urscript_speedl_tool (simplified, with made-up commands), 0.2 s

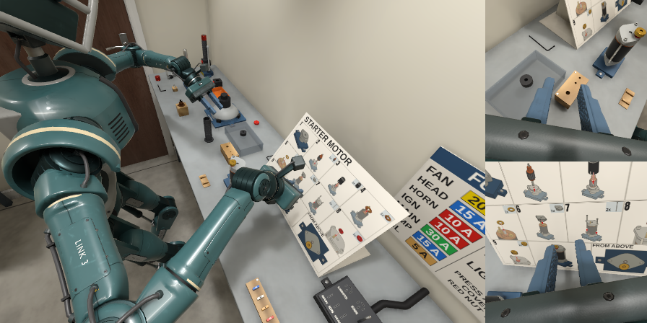R 157 476 366, 63 64 45, 58 1 -81, 24. L -89 476 757, 66 61 -44, -59 7 -80, 31. Base. Camera 673, 2 71 70, 100 -3 0

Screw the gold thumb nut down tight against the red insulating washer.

right: speedl(in_tool([0.000, 0.000, 0.000, 0.00, 0.00, 0.00]), a=5)
right: rq_move(199)
left: speedl(in_tool([-0.036, -0.051, -0.057, 0.29, 0.18, -0.51]), a=5)
left: rq_move(182)
set_base([0.000, 0.000, 0.00])
